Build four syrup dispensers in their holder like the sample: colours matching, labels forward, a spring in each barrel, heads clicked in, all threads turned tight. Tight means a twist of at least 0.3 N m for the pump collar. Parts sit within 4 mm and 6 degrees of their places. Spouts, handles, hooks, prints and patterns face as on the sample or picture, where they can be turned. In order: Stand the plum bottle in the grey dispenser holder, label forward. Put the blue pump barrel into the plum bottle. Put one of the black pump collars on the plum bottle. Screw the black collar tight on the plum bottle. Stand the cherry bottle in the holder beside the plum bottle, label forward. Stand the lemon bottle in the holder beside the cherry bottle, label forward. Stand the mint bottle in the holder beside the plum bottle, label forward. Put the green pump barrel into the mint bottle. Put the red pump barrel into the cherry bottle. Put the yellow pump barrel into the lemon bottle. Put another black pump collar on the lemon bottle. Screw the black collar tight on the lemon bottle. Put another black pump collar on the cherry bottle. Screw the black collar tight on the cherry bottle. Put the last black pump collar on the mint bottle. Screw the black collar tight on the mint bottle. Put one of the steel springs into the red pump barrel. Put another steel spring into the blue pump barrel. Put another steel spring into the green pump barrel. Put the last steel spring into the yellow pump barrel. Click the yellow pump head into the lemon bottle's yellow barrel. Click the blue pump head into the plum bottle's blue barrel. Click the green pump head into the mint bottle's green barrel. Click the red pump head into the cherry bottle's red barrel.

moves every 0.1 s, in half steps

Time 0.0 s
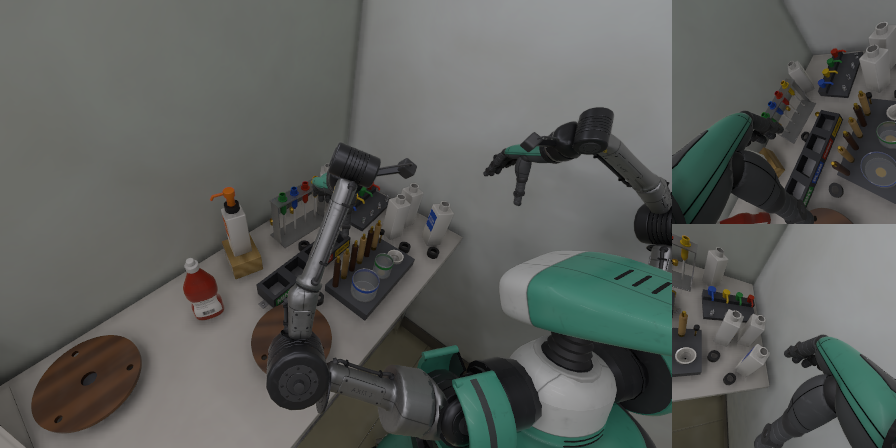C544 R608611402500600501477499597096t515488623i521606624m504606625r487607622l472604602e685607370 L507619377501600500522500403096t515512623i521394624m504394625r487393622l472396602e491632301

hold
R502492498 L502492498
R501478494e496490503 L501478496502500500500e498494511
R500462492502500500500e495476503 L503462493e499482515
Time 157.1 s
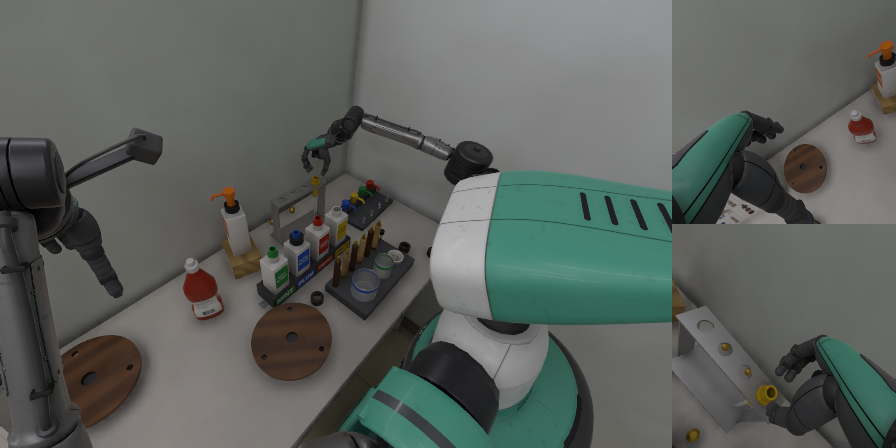C544 R492648465500600500411500545034t515522624i524571625m506571625r490540566l478538559e591610422 L426588313501600500575500433096t515512623i521394624m504394625r487393622l472396602e456607250

R500506502
hold
hold
R500506500
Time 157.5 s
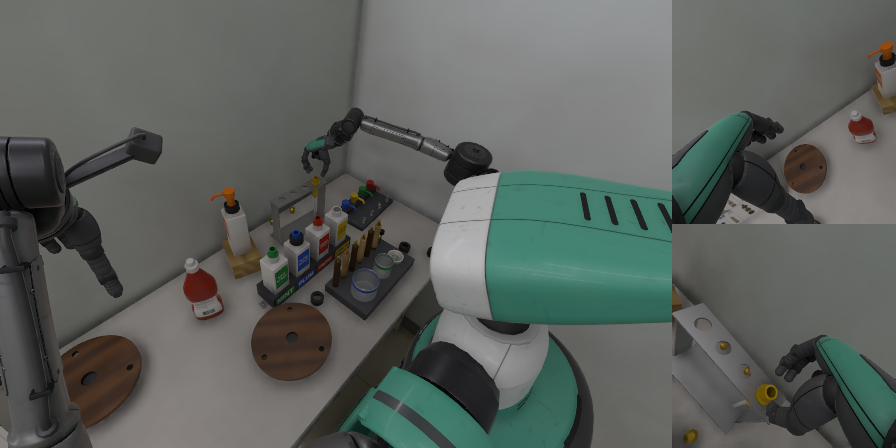C544 R492649465500600500411499546034t515522624i524571625m506571625r490540566l478538559e591611422 L426588313501600500575500433096t515512623i521394624m504394625r487393622l472396602e456607251

R500516500
R500526500
R502528500
R502526498
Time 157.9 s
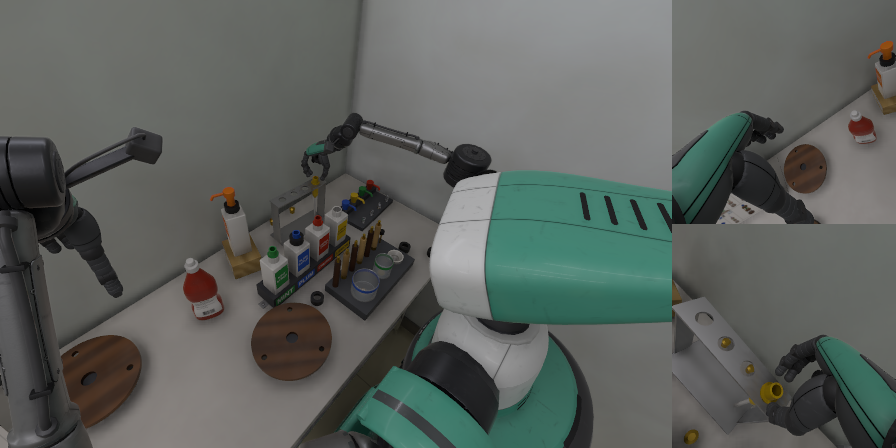C544 R492654465500600500411499546034t515522624i524571625m506571625r490540566l478538559e591612422 L426588313501600500575500433096t515512623i521394624m504394625r487393622l472396602e456607251

R500520498
R500510500
hold
hold
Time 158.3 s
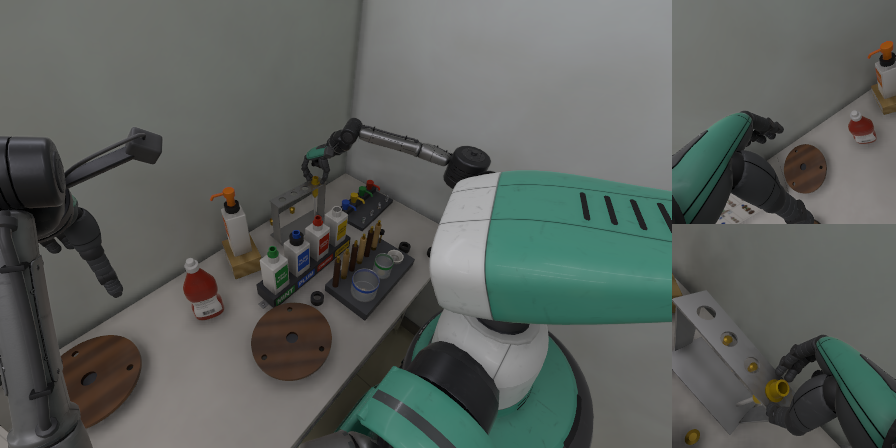C544 R492657465500600501411499546034t515522624i524571625m506571625r490540566l478538559e592614422 L426588313501600500575500433096t515512623i521394624m504394625r487393622l472396602e456607251

hold
Rt500504500i500495500m500495500
hold
Ri500495500m500495500
Rt500503500i500495500m500495500
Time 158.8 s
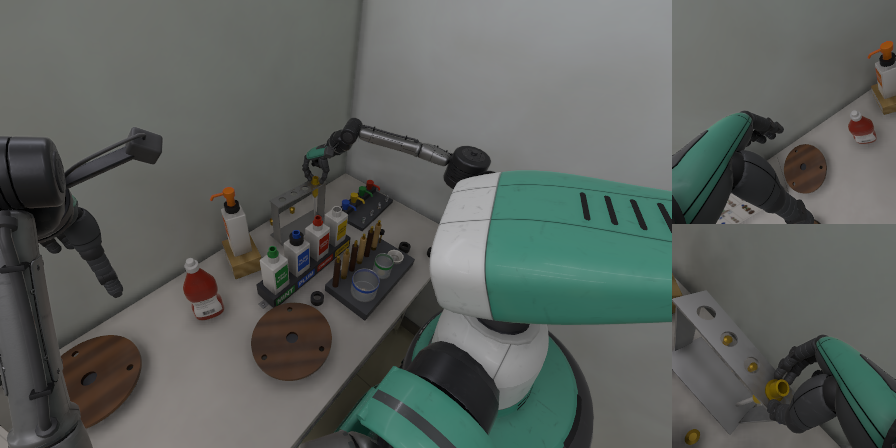C544 R492657465500600501411499546024t515526624i524565625m506565625r490540566l478538559e592614422 L426588313501600500575500433096t515512623i521394624m504394625r487393622l472396602e456607251

Rt500503500i500495500m500495500
Rt500503500i500495500m500495500
Rt499503500i500495500m500495500
Rt499504500i500495500m500495500
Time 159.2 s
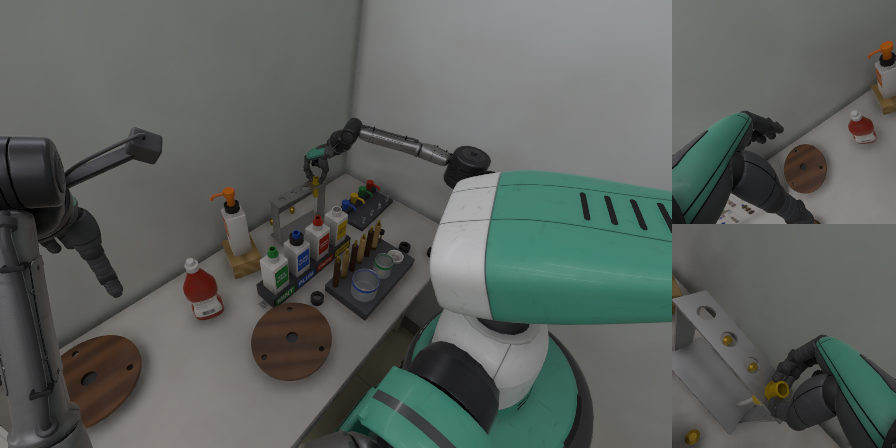C544 R492657465500600501411499546016t515529624i524560626m506560626r490540566l478538559e592614422 L426588313501600500575500433096t515512623i521394624m504394625r487393622l472396602e456607251

Rt500504500i500498500m500499500
Rt500502500i500498499m500498499
Rt501506498i499496498m500496498r500501499l501501499
Rt501510497i499494498m499494497r500500497l501501497
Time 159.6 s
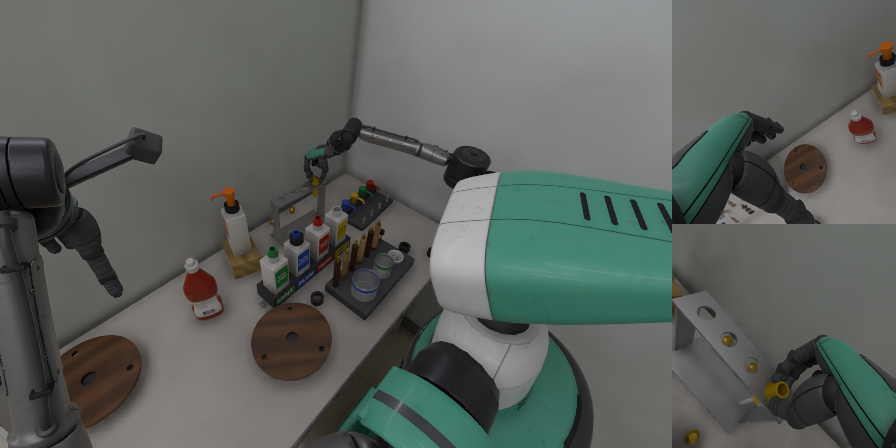C544 R492657465500600501411499546014t515530624i524558625m507559625r490540565l479539559e592613422 L426588313501600500575500433096t515512623i521394624m504394625r487393622l472396602e456607251

R500492500t501511497
R500474500t501511497i499494498m500494497r500500497l501500497
R500446500m500494498r500500497
R502420498l500500498
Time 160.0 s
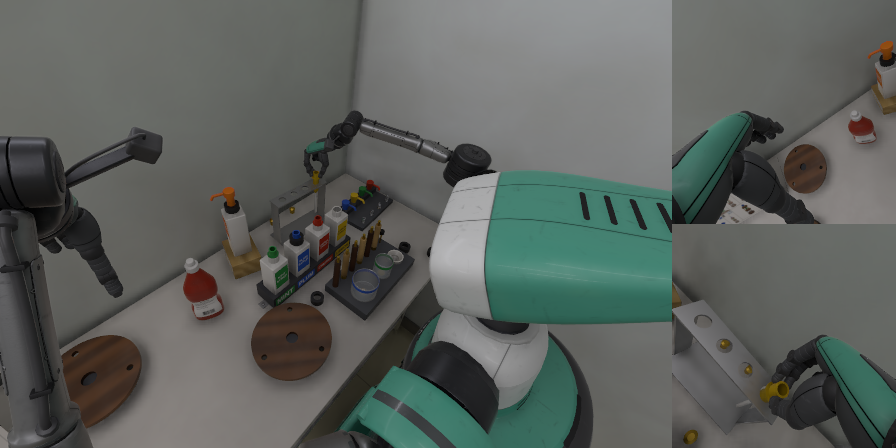C544 R492649465500600500411499546013t515530624i524558625m506558625r490540561l479539555e591612422 L426588314501600500575500433096t515512623i521394624m504394625r487393622l472396602e456607251

R502404498r500500497l500500498e487462495
R500398500e485456489
R500398500r500501497l500501498e479456488
R500396500
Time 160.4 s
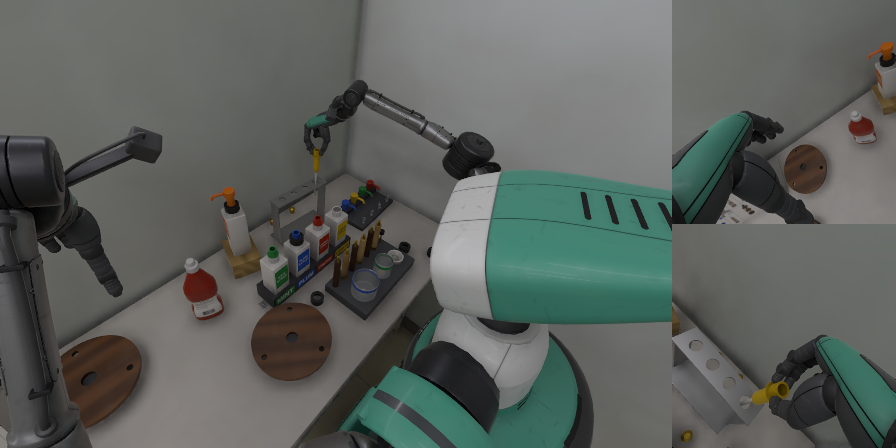C544 R492628465499600501411499546012t515530624i524558625m506558625r490541558l479540553e588603420 L426588313501600500575500433096t515512623i521394624m504394625r487393622l472396602e456607250

R503400493500498498500
R509396482500496500500r499501499l500501499
R522420459500492500500
R540454428500486500500e558484506
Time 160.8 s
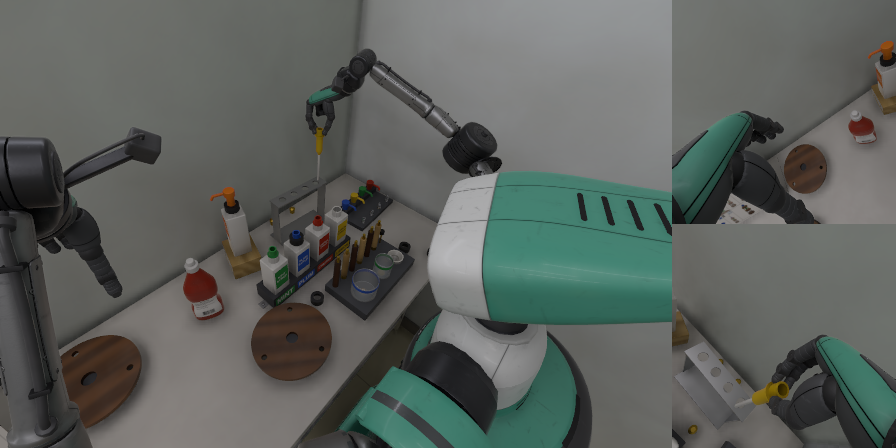C544 R495610459500600501409499542012t515530624i524558625m506558625r490541557l478541552e586596418 L426588313501600500575500433096t515512623i521394624m504394625r487393622l472396602e456607251

R550480408500480500500r500501499l500501499
R555492401500478500500
R554498403500478500500
R550500406498480498500
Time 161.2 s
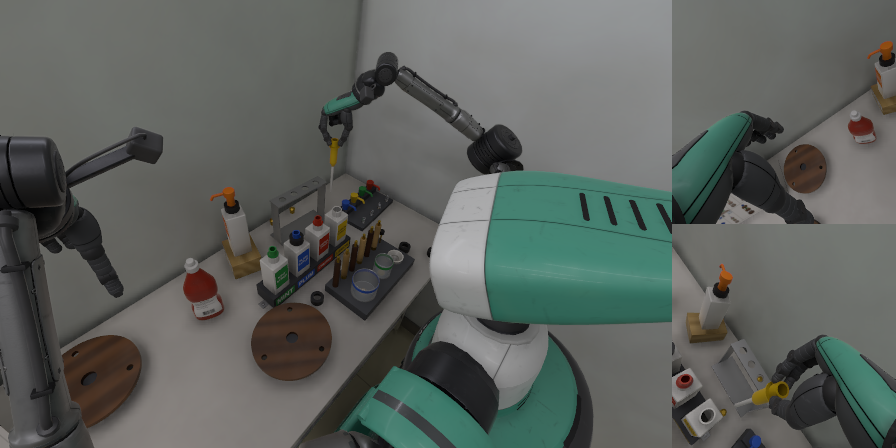C544 R506608438499600502404499527012t515530624i524558625m506558625r490542556l478542551e602597420 L426588313501600500575500433096t515512623i521394624m504394625r487393622l472396602e456607251

R538510425498484498500
R523524454498490498500
R510526480498494498500
R503514495
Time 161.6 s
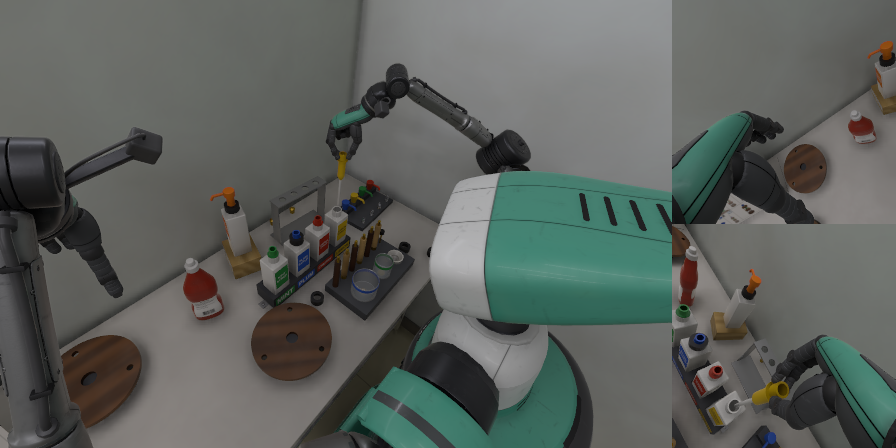C544 R510612430500600501402499521012t515530624i524558625m506558625r490542556l478542551e609600420 L426588313501600500575500433096t515512623i521394624m504394625r487393622l472396602e456607251

hold
hold
hold
R498508498e506498499
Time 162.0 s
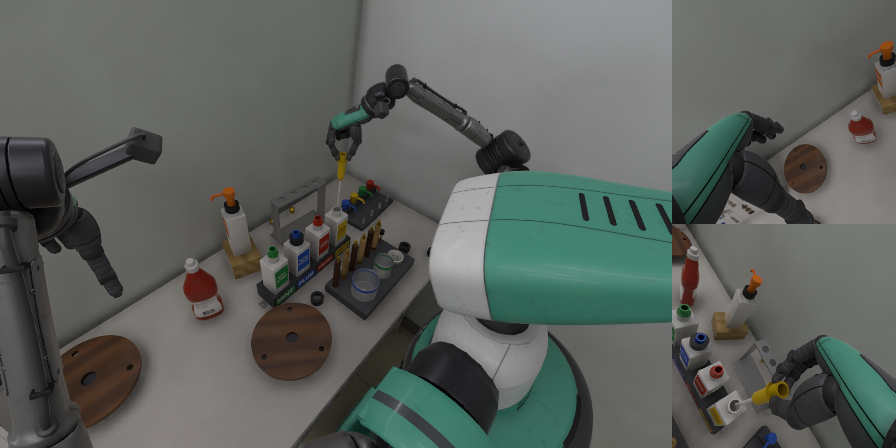C544 R510612430500600501402500521012t515530624i524558625m506558625r490542556l478542551e609601420 L426588313501600500575500433096t515512623i521394624m504394625r487393622l472396602e456607251

R496520501502500500500
R498530500
R500540500
R500550500
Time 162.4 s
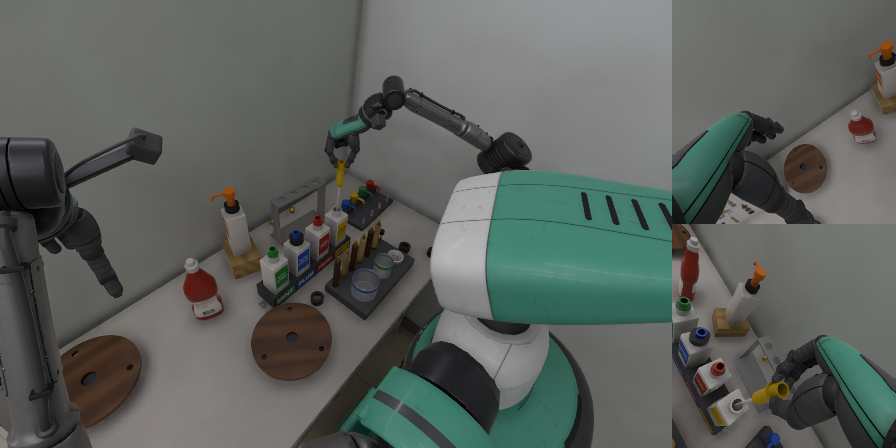C544 R509619430500600502402500521012t515530624i524558625m506558625r490542556l478542551e611602420 L426588313501600500575500433096t515512623i521394624m504394625r487393622l472396602e456607250

R500560500
R500570500
R500576500
R502572500e516518501
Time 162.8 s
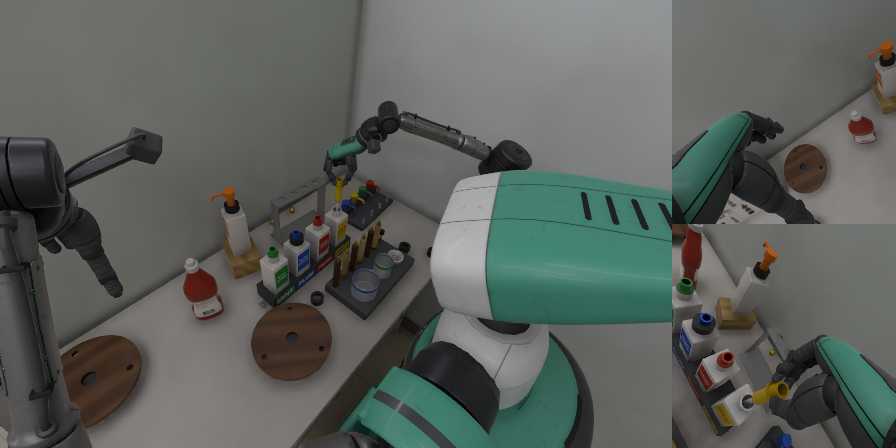C544 R509632430500600502402500521012t515530624i524558625m506558625r490542556l478542551e614607421 L426588313501600500575500433096t515512623i521394624m504394625r487393622l472396602e456607250

R502562500
R500554500
R500550498
R500548498
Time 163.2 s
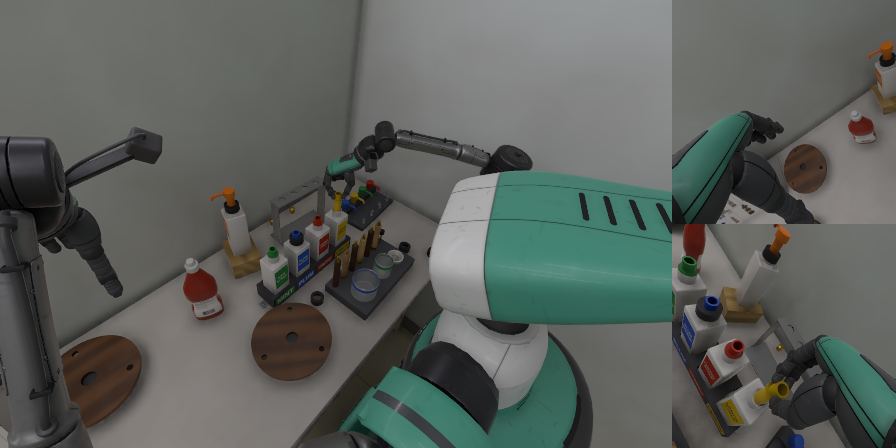C544 R509646430500600502402500521012t515530624i524558625m506558625r490542556l478542551e616611421 L426588313501600500575500433096t515512623i521394624m504394625r487393622l472396602e456607251

R500546500
R502538500
R502528500
R500520500
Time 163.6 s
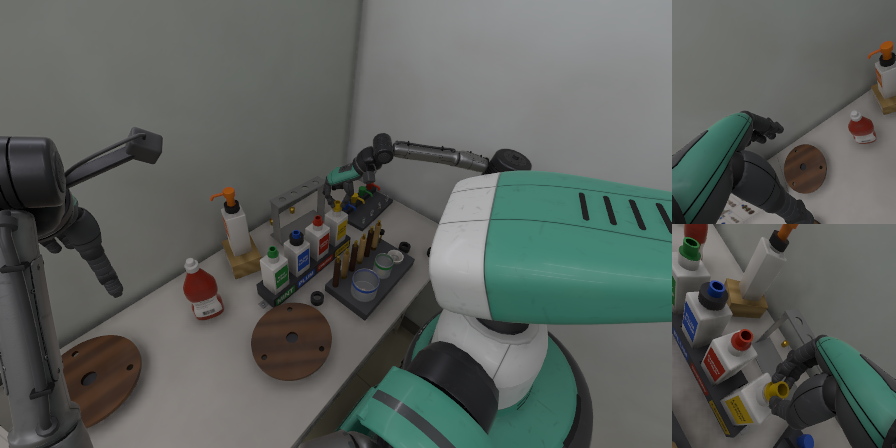C544 R509654430500600502402500521012t515530624i524558625m506558625r490542556l478542551e617613421 L426588314501600500575500433096t515512623i521394624m504394625r487393622l472396602e456607251

R500514500
R500508498
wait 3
Rt500506499i499497499m500497499
Rt501500500i500499500m500499500
Rt500499500i500501500m500501500
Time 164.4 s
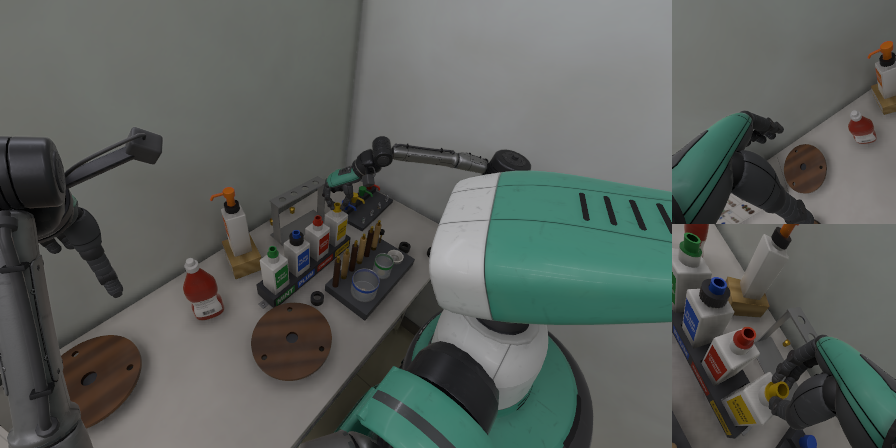C544 R509655430500600502402500521014t515529624i524558625m506559626r490542556l478542551e617614421 L426588313501600500575500433096t515512623i521394624m504394625r487393622l472396602e456607251

Rt500499500i500502500m500502500
Rt500498500i500503500m500503500
Rt500498500i500503500m500503500
Rt500492500i500510500m500511500r500500503l500498503
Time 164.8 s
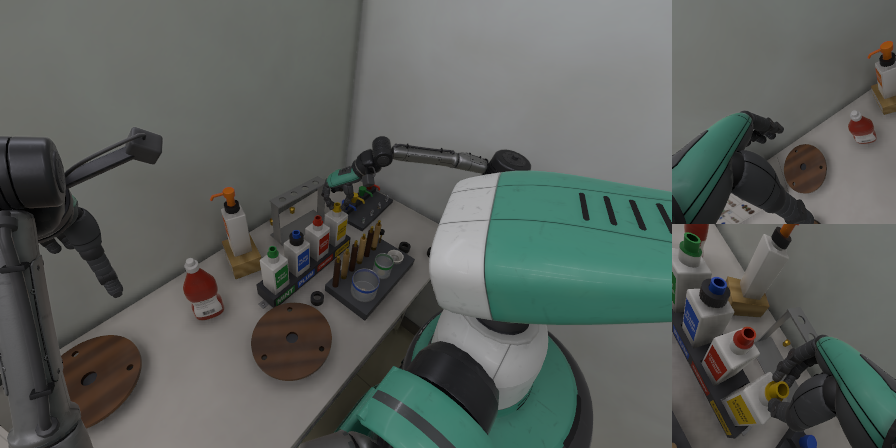C544 R509655430500600502402500521020t515527624i524562625m506562626r490542556l478542551e617614421 L426588313501600500575500433096t515512623i521394624m504394625r487393622l472396602e456607251

Rt500487500i500515500m500515500r500499504l500499503
Rt500486500i500517500m500516500r500497505l501498505
Rt500491500r500499505l501500503
Rt500497500r500500504l500500503
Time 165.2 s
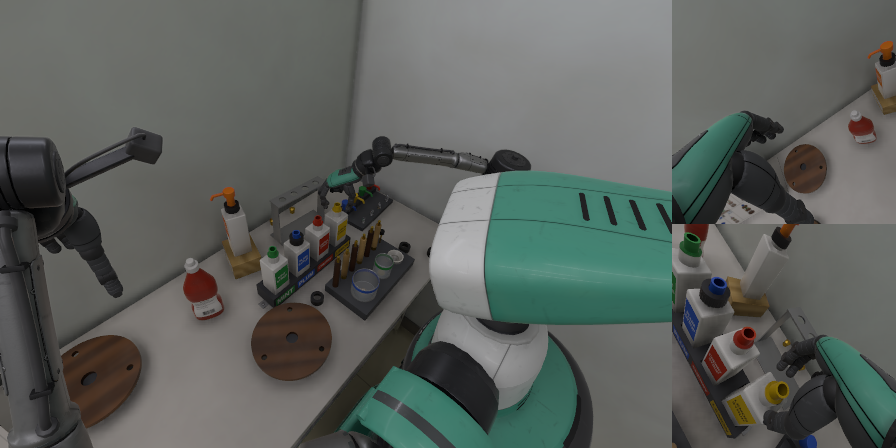C544 R509655430500600502402500521052t515513624i524580625m506579626r490540562l478540556e617614421 L426588313501600500575500433096t515512623i521394624m504394625r487393622l472396602e456607251

Rr500501503l500500502
Rr500500502
Rr500500502l500500501
R500492500l500500501
R500476500r500500501
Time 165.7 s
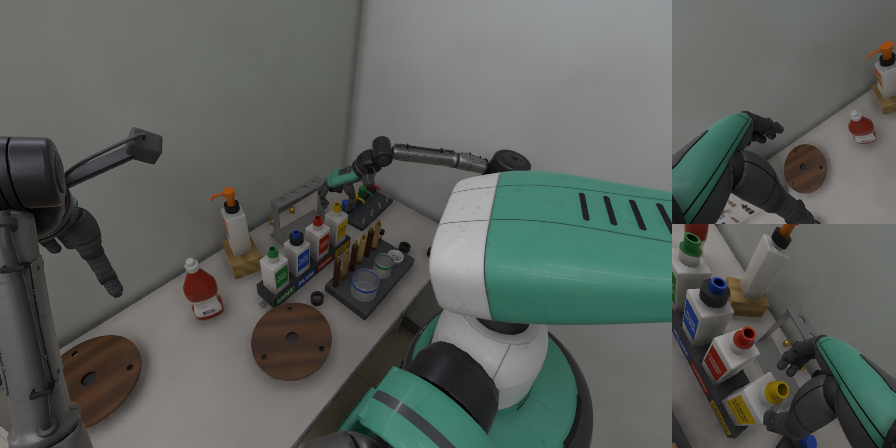C544 R509655430500600502402500521052t515513624i524580625m506580626r490541565l478540558e617614421 L426588313501600500575500433096t515512623i521394624m504394625r487393622l472396602e456607251

R510456500
R526440499500498500500l501499501
R555446499500496500500
R584470499500494500500
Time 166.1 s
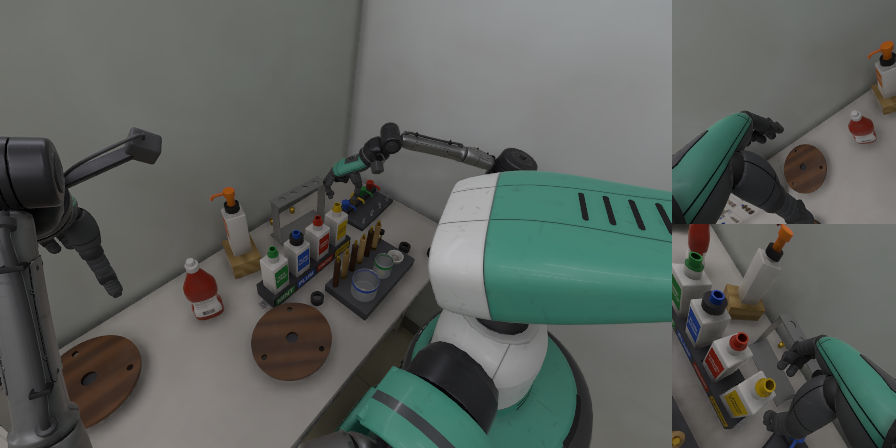C544 R515644430500600502402499520052t515513624i524580625m506580626r490540566l479539559e622612420 L426588313501600500575500433096t515512623i521394624m504394625r487393622l472396602e456607251

R602496497500490500500
R606510499498490500500
R604518499498490498500
R602522497498490498500
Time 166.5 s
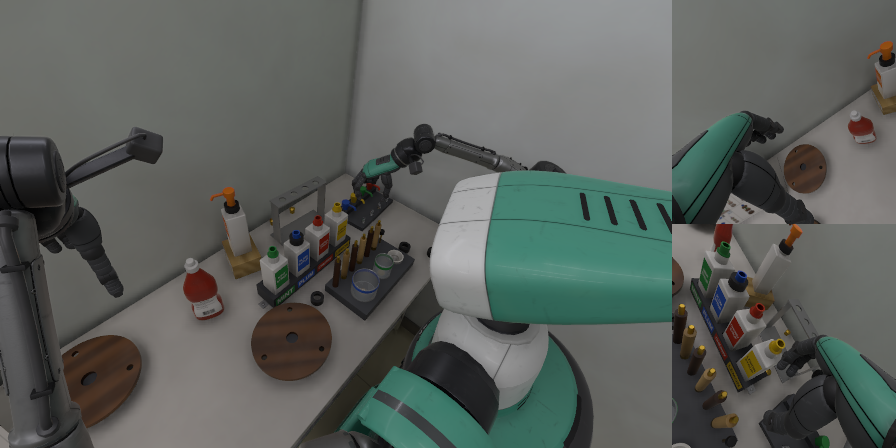C544 R536645429499600502401499513052t515513624i524580625m506580626r490540566l479539559e641616411 L426588313501600500575500433096t515512623i521394624m504394625r487393622l472396602e456607251

R604524497500492498500
R604524499500492498500
R602530497498490498500e569532431
R598542498498490500500e559538429
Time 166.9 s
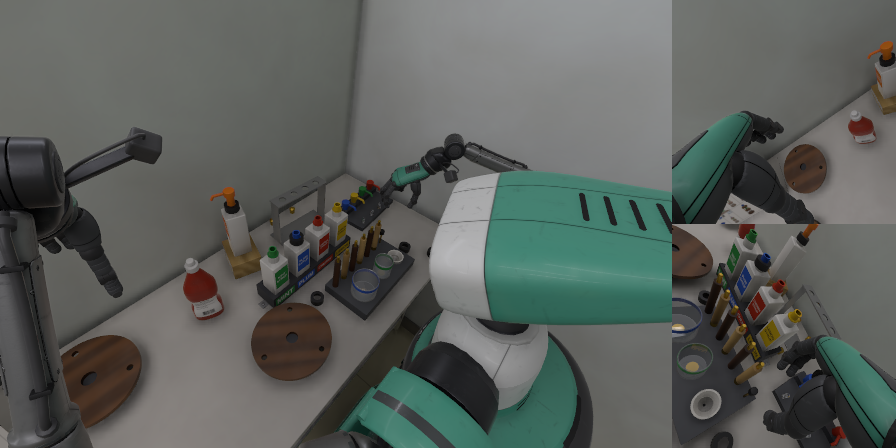C544 R558651428500600502400500507052t515513624i524580625m506580626r490540566l479539559e657621396 L426588313501600501575500433096t515512623i521394624m504394625r487393622l472396602e456607251

R589554498498492500500
R580564500500494498500
R575574499500494498500
R569576498500494500500
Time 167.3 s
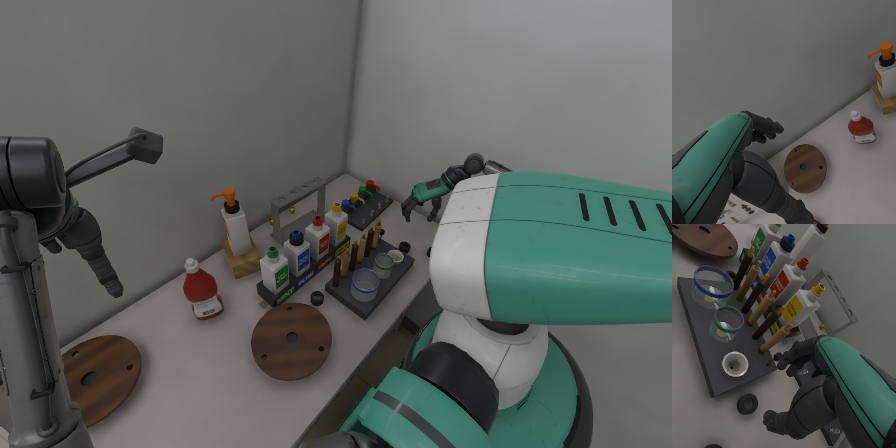C544 R576664428500600502400500501052t515513624i524580625m506580626r490540566l479539559e667626381 L426588313501600500575500433096t515512623i521394624m504394625r487393622l472396602e456607251

R569580498498494500500e523512444
R567580500500494498500e519512451
R566578501500494498500e512510461
R559576498e510506467
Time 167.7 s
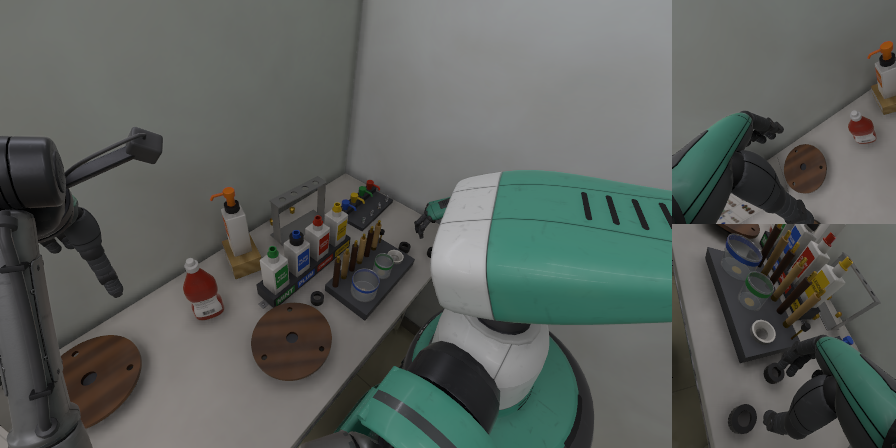C544 R590681428500600501400500497052t515513624i524580625m506580626r490540566l479539559e671628371 L426588313501600500575500433096t515512623i521394624m504394625r487393622l472396602e456607251

R543566499500496500500e506506478
R523548501e502504491
R510532500e500508498
R502512500e500500500
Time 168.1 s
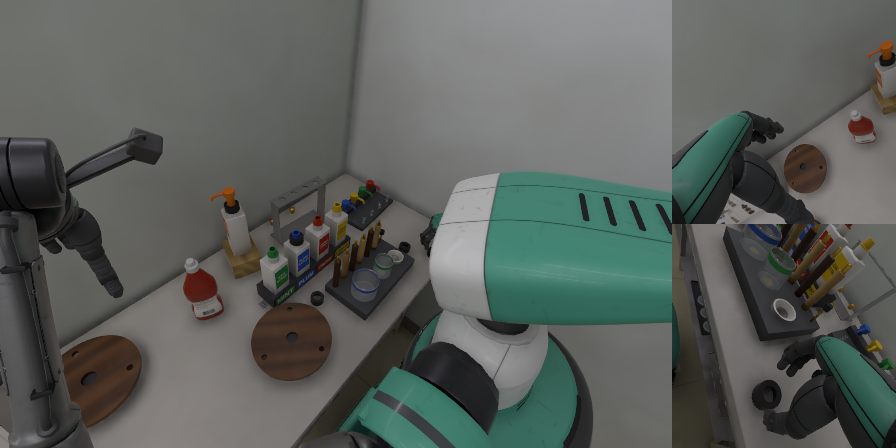C544 R596692428500600501400500495052t515513624i524580625m506580626r490540566l479539559e671630368 L426588313501600500575500433096t515512623i521394624m504394625r487393622l472396602e456607251

Re500500500
hold
hold
R498506500
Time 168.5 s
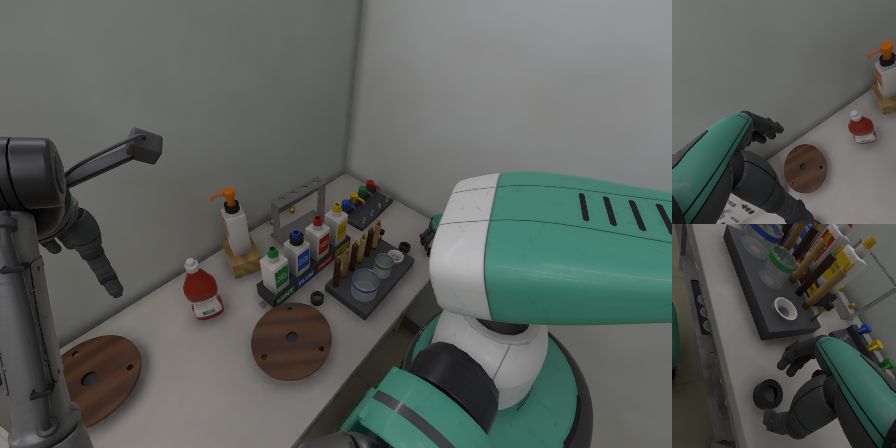C544 R596693428500600501400500495052t515513624i524580625m506580626r490540566l479539559e671630368 L426588313501600500575500433096t515512623i521394624m504394625r487393622l472396602e456607251

R498516500
R500526500
R500532500
R500530500
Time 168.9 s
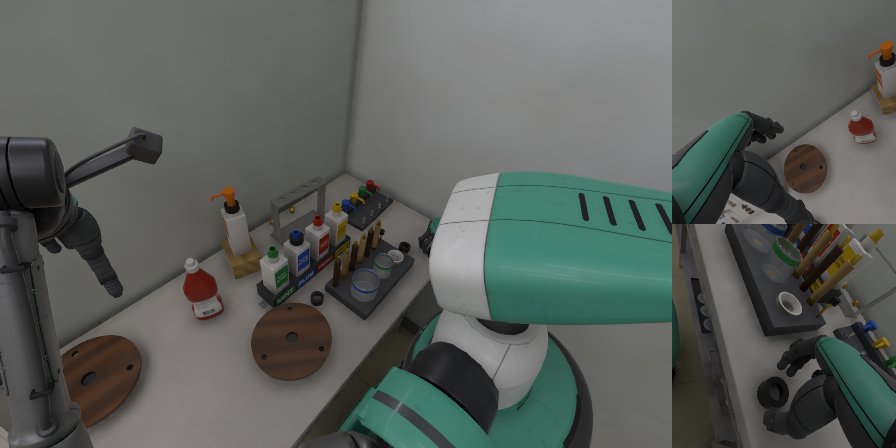C544 R596698428500600501400500495052t515513624i524580625m506580626r490540566l479539559e671630369 L426588313501600500575500433096t515512623i521394624m504394625r487393622l472396602e456607251

R500520500
R500510500
hold
hold
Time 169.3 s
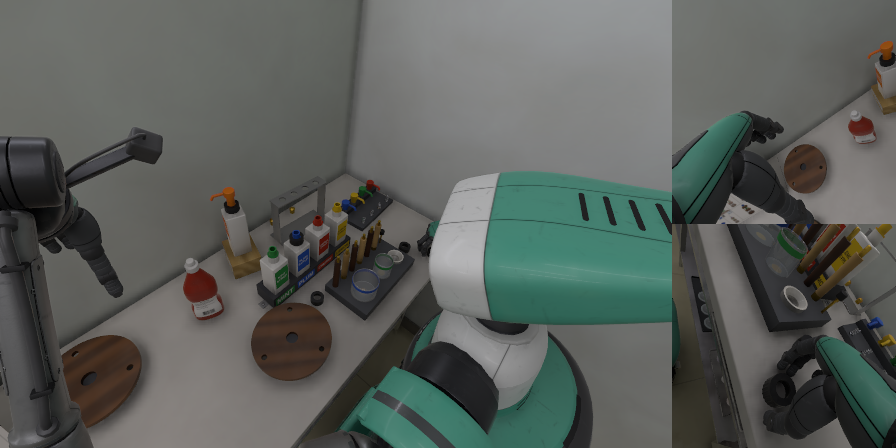C544 R596701428500600501400500495052t515513624i524580625m506580626r490540566l479539559e671630370 L426588313501600500575500433096t515512623i521394624m504394625r487393622l472396602e456607251

hold
Rt500505500i499495500m500494500
hold
Rt500505500i500495500m500494500
Rt500504500i500495500m500494500
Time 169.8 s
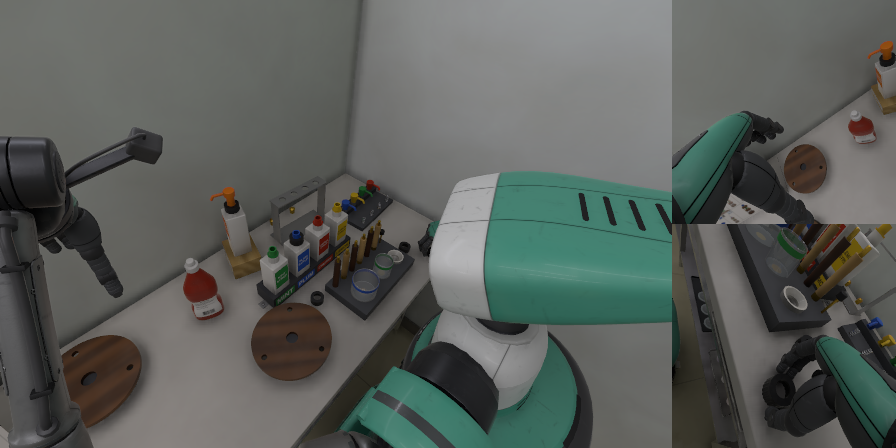C544 R596701428500600501400500495041t515518625i524575625m506574626r490540566l479539559e671630370 L426588313501600500575500433096t515512623i521394624m504394625r487393622l472396602e456607251

Rt500504500i500495500m500494500
Rt500504500i500495500m500494500
Rt500499500i500495500m500499500
Ri500495500m500500499
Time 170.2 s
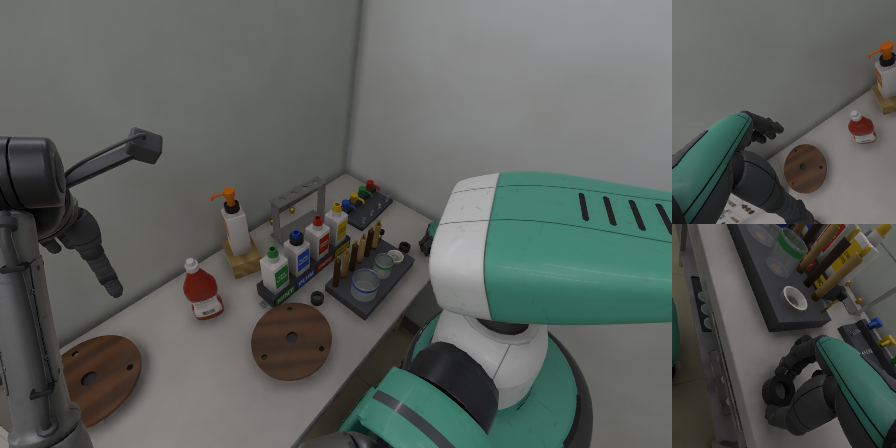C544 R596701428500600501400500495036t515518625i524569626m506570626r490540566l479539559e671630370 L426588313501600500575500433096t515512623i521394624m504394625r487393622l472396602e456607251

Rt500502500i500499500m500498499
Rt500509499i500499500m500496499r500500499
Rt501512498i500498499m500494499r500500497l500500497
Rt501509498m500495499
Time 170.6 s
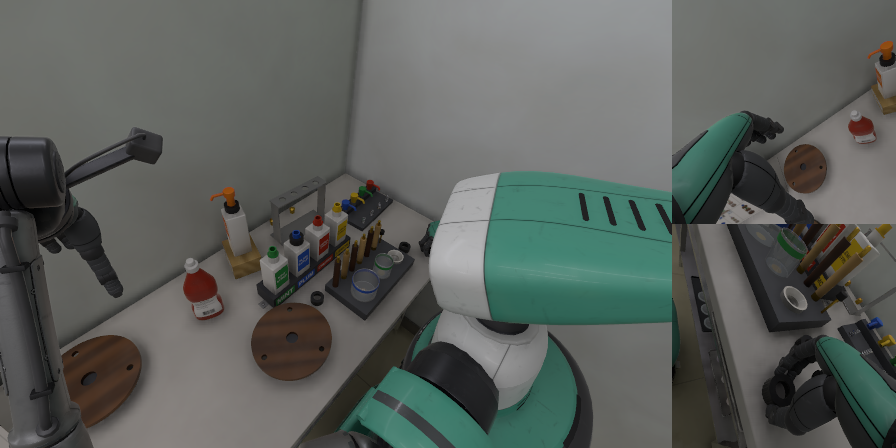C544 R596701428500600501400500495033t515520625i524569626m506569626r490540564l479539558e671630370 L426588313501600500575500433096t515512623i521394624m504394625r487393622l472396602e456607251

R500492500t501509498i499496499r500500497l501500497
R498478500m500494498r500500497l501501498
R492456500500496500500l501501498
R480432500500492498500t500509499r500500497l500500498
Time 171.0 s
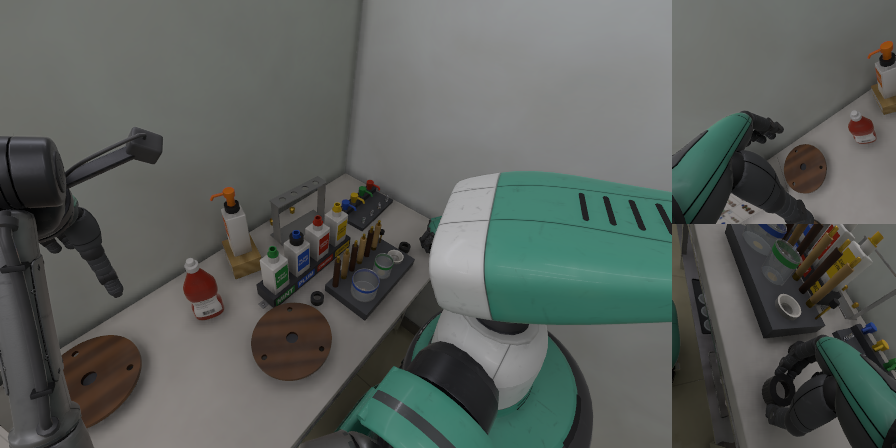C544 R595694428500600501400500494033t515520624i524569625m506569626r490540561l479540555e671629369 L426588313501600500575500433096t515512623i521394624m504394625r487393622l472396602e456607251

R461418500500488498500t500510499l500500498e491498526
R447416501498482500500r500501497l500500498
R439416500498478500500t501511498m500494498l500501498
R435416501500478500500t501512498i500495499m500493498r500501498
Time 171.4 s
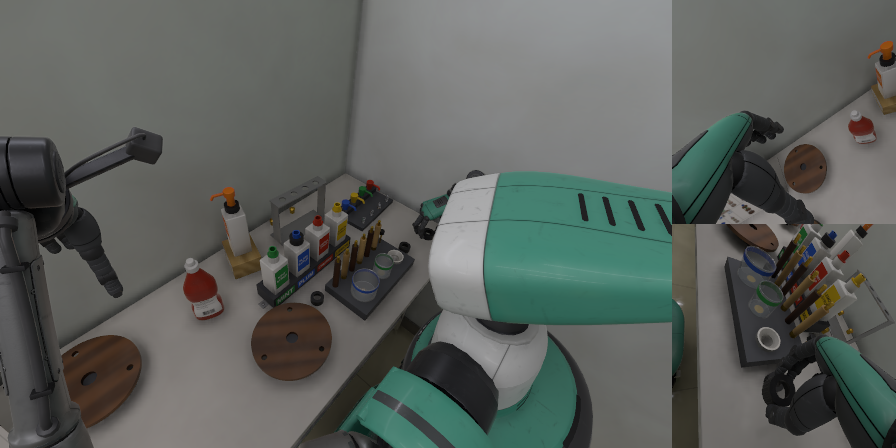C544 R583676428500600501402500480033t515521625i524569625m506569625r490541558l479540552e668628378 L426588313501600500575500433096t515512623i521394624m504394625r487393622l472396602e456607251

R435418501500478500500l500501499
R437418501500478500500r499501499l500501499
R433420500500478500500i499495499
R427426501498476500500
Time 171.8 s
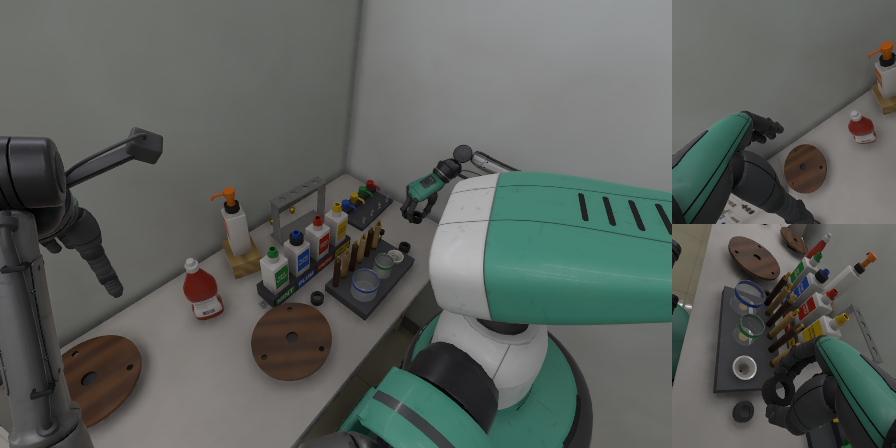C544 R569659428500600501407501464033t515521625i524569625m506568626r490542557l478542551e660624392 L426588313501600500575500433096t515512623i521394624m504394625r487393622l472396602e456607251

R418436501498472500500r500501499
R410450500500470502500
R404462501500468502500
R400472500500466500500
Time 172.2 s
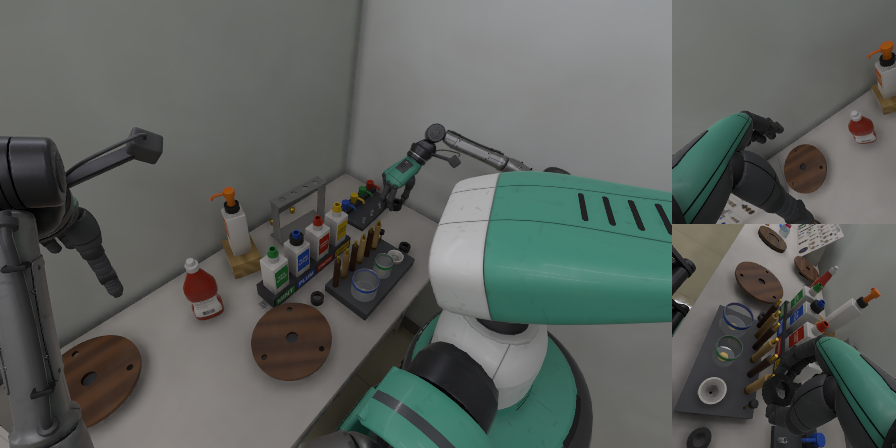C544 R550649428500600500417500444033t515521625i524569625m506568626r490543556l478542551e644618409 L426588313501600500575500433096t515512623i521394624m504394625r487393622l472396602e456607251

R398476501500464500500e396464560
R398478501500464502500e391464547
R398480501500466502500e383464538
R398484499500466502500
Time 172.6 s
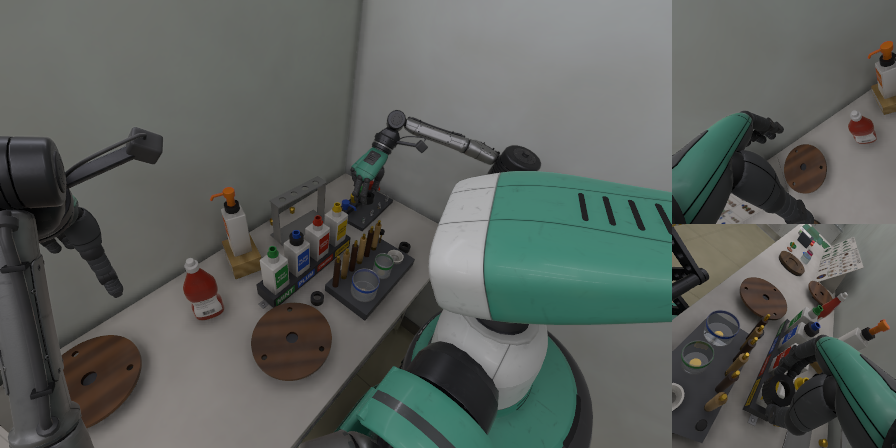C544 R528645429500600500435500424033t515521625i524569625m506568626r490543556l478542551e621610420 L426588313501600500575500433096t515512623i521394624m504394625r487393622l472396602e456607251

R400488500502466502500
R404492499502466500500
R422502500500474500500
R451514498500484502500
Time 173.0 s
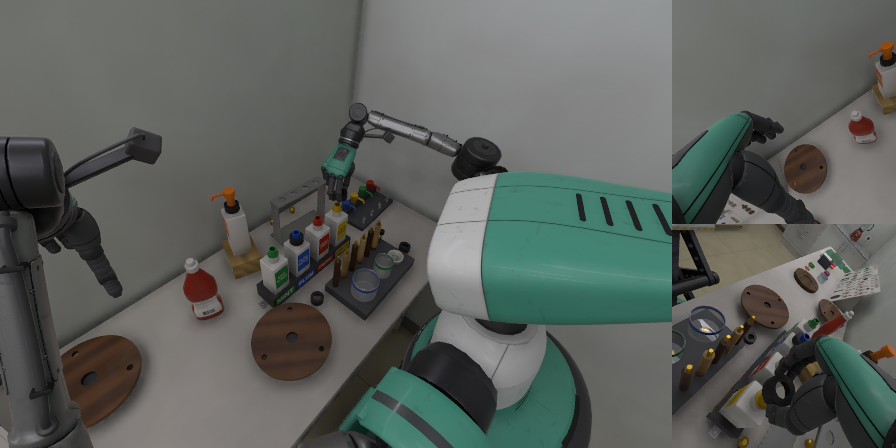C544 R510644429500600500452500412033t515521625i524569625m506568626r490543556l478542551e595607422 L426588313501600500575500433096t515512623i521394624m504394625r487393622l472396602e456607251

R480516500500492502500
R494506501
R500500500
hold
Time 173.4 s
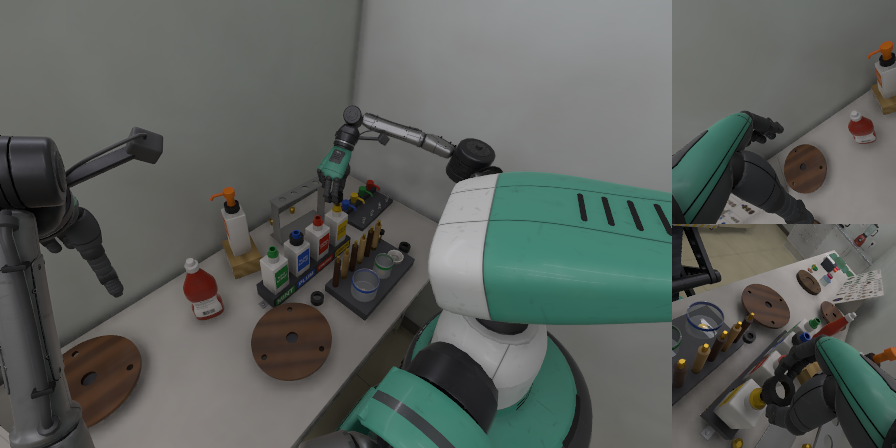C544 R508646429499600500454500411033t515521625i524569625m506568626r490543556l478542551e592608422 L426588313501600500575500433096t515512623i521394624m504394625r487393622l472396602e456607251

hold
R506508501502500502500
R511518502
R509526502500500502500
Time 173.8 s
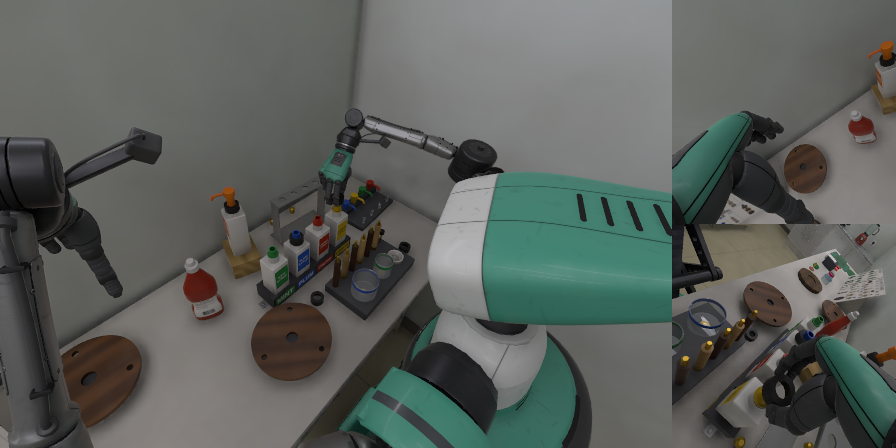C544 R509648429499600501454500411033t515521625i524569625m506568626r490543556l478542551e593609422 L426588313501600500575500433096t515512623i521394624m504394625r487393622l472396602e456607251

R502530502e508506500
R500530500
R502526500
R502520500
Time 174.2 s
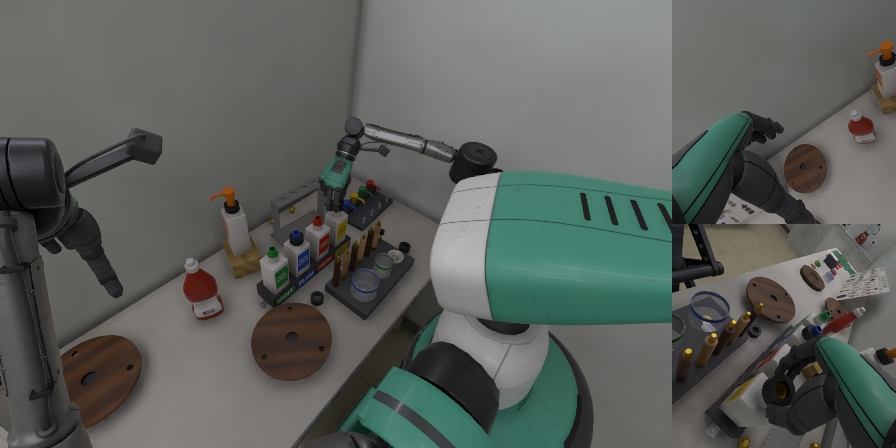C544 R509654429498600501454500411033t515521625i524569625m506568626r490543556l478542551e594611422 L426588313501600500575500433096t515512623i521394624m504394625r487393622l472396602e456607251

R500512500
R500508500
R500506502
R500506502
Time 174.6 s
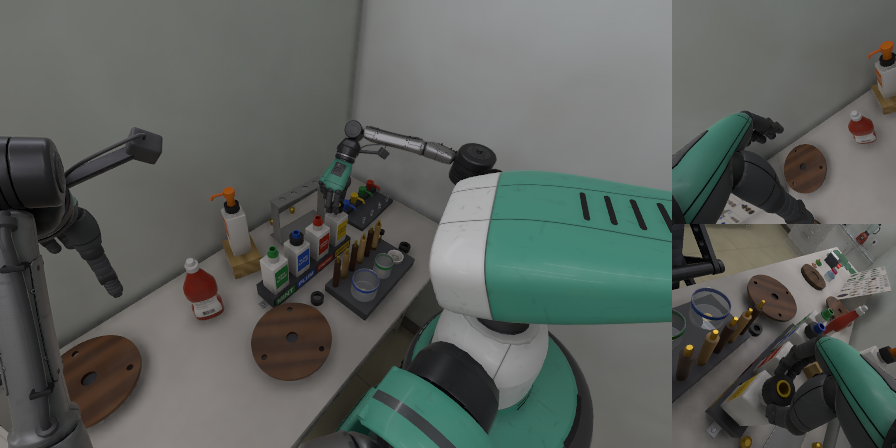C544 R509656430498600501454500411033t515521625i524569625m506568626r490543556l478542551e595611422 L426588313501600500575500433096t515512623i521394624m504394625r487393622l472396602e456607251

R500506500
hold
hold
R500502500500528500500t502514497i499494499m499492497
R500502500500558500500t502516496m499491496
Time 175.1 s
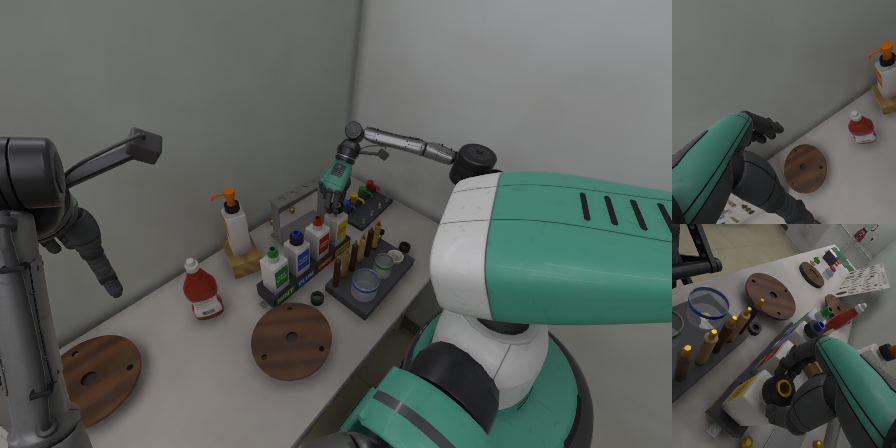C544 R509657430498600501448500414033t515521625i524568625m506568625r490543556l478542551e597612423 L426588313501600500575500433096t515512623i521394624m504394625r487393622l472396602e456607251

R502502502500582500500i499493498e576492501
R501502504500596500500t502516497m500491497
R500502502500602502500
R500500502500600502500e561482489
